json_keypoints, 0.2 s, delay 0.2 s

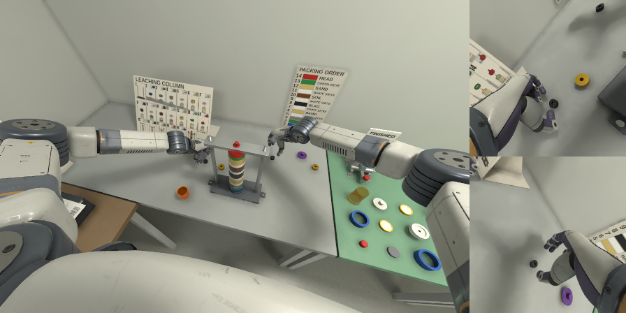R 668 -29 77, 0 0 -100, 83 56 0, 52, tips 15 13 124, 24 81 126, 7 81 126, -10 40 66, -22 39 60. L 565 285 24, 0 0 -100, -96 29 0, 25, tips 16 -19 106, 16 -75 107, 6 -44 75, -10 -40 66, -22 -39 60. Base. Head 15 51. Camera 123 19 654, 61 16 -78, 26 -97 0
{"right": {"points": [668.1, -29.1, 197.2, 637.8, -49.5, 77.2, 697.7, -8.6, 77.1], "thumb": [14.7, 13.2, 124.4], "index": [23.7, 80.5, 125.7], "middle": [6.6, 80.8, 125.6], "ring": [-9.9, 40.0, 65.9], "little": [-21.6, 38.7, 59.9]}, "left": {"points": [564.6, 285.1, 143.5, 543.0, 291.9, 23.5, 586.2, 278.7, 23.5], "thumb": [16.4, -18.9, 106.4], "index": [16.4, -74.6, 107.3], "middle": [6.1, -43.6, 74.6], "ring": [-9.6, -40.4, 66.2], "little": [-21.6, -38.9, 60.0]}, "base": [0.0, 0.0, 0.000], "head": [0.258, 0.893]}

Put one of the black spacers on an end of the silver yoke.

{"right": {"points": [668.1, -29.3, 197.3, 637.6, -49.8, 77.4, 697.8, -8.8, 77.2], "thumb": [14.8, 13.2, 124.4], "index": [23.7, 81.1, 125.7], "middle": [6.5, 81.3, 125.6], "ring": [-10.0, 40.1, 65.7], "little": [-21.4, 38.7, 60.0]}, "left": {"points": [564.2, 285.6, 119.0, 546.2, 291.4, -1.0, 582.3, 280.3, -1.0], "thumb": [16.4, -23.9, 106.4], "index": [16.6, -67.7, 107.3], "middle": [6.2, -43.7, 74.7], "ring": [-9.5, -40.4, 66.3], "little": [-21.4, -38.9, 60.1]}, "base": [0.0, -0.2, 0.000]}
